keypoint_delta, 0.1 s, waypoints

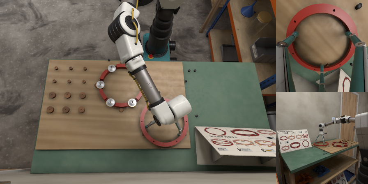R 194 987 187, 0 100 0, 96 0 30, 175, tips 0 -98 198, 84 49 199, -84 49 198. Base. Camera 1020, 5 94 33, 100 -6 0

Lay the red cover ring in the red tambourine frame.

R500506499500499501500500501t500481487i517510487m483510487 B500500500
